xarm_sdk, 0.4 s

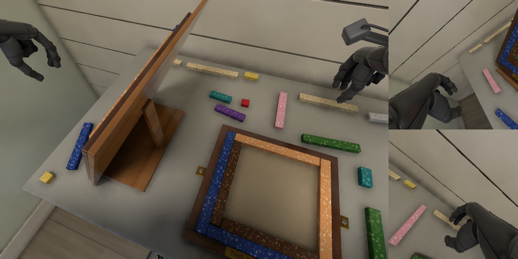R 504 -298 917, -1 0 -100, 97 -25 -1, 33, tips 15 23 124, 24 71 126, 6 71 125, -10 40 66, -21 39 59. L 479 405 954, 1 0 -100, -98 17 -1, 34, tips 15 -22 125, 24 -72 126, 6 -72 126, -10 -40 66, -21 -38 59. Base. Head 6 47. Camera 158 9 1240, 54 7 -84, 10 -99 -2
right.set_servo_cartesian([503.5, -298.1, 917.2, -179.5, 0.3, 75.3])
right.set_gripper_position(296)
right.move_thumb(15.2, 22.5, 124.5)
right.move_index(23.8, 70.9, 125.5)
right.move_middle(5.8, 70.9, 125.5)
right.move_ring(-9.8, 40.3, 66.2)
right.move_little(-21.4, 39.1, 59.4)
left.set_servo_cartesian([479.1, 404.8, 954.1, -179.6, 0.1, -100.1])
left.set_gripper_position(305)
left.move_thumb(15.1, -22.2, 124.6)
left.move_index(23.8, -71.8, 126.0)
left.move_middle(6.0, -71.6, 125.6)
left.move_ring(-9.8, -40.1, 66.1)
left.move_little(-21.3, -38.5, 59.0)
base.move(0.0, 0.0, 0.0)
head.move(6.1, 47.1)

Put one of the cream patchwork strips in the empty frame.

right.set_servo_cartesian([569.3, -203.0, 898.3, -179.9, 0.2, 76.0])
right.set_gripper_position(301)
right.move_thumb(15.4, 22.7, 124.5)
right.move_index(23.8, 70.8, 125.6)
right.move_ring(-9.8, 40.3, 66.3)
right.move_little(-21.1, 38.4, 58.6)
left.set_servo_cartesian([479.1, 405.3, 953.9, -179.5, 0.0, -100.1])
left.move_thumb(15.2, -22.3, 124.6)
left.move_index(23.8, -72.2, 125.9)
left.move_ring(-9.9, -40.1, 65.6)
left.move_little(-20.7, -38.6, 58.5)
base.move(-0.1, -0.2, 0.0)
